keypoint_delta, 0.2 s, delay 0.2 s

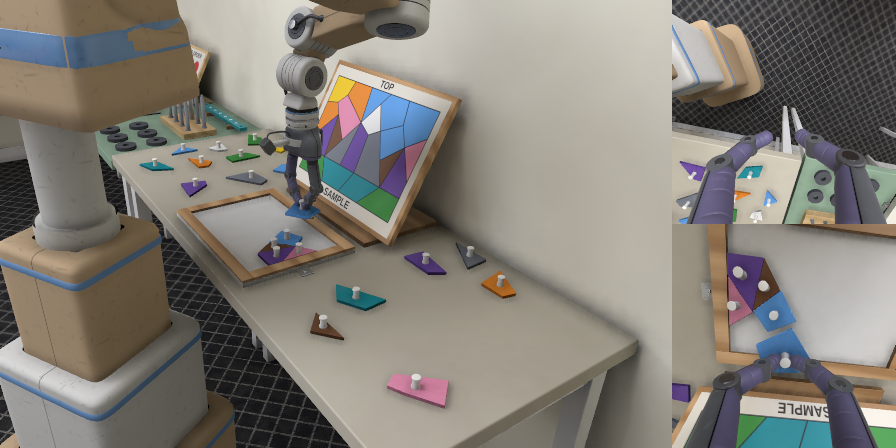R -53 456 992, 1 100 0, -61 1 79, 7, tips 0 -11 146, 0 13 146. L -649 357 1248, 0 100 0, -74 0 67, 25, tips 0 21 146, 0 -21 146. Base. Camera 528, 1 45 89, 100 -2 0

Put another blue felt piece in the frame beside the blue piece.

R493515507494500505505499496t500503499i500496499 L500500500499500500499500500i500500500 B500500500
